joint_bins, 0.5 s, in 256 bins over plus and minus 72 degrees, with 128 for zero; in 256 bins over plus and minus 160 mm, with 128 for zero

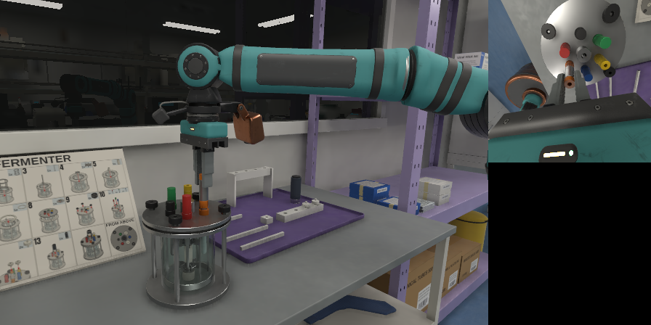R joints -43 13 75 0 92 133, 592 490 1047, 0 -1 -100, 100 -1 0, 18. Base. Camera 18 842 1212, 77 -61 -19, -62 -78 2

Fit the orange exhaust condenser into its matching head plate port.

128 128 128 128 128 128 65 128 128 128
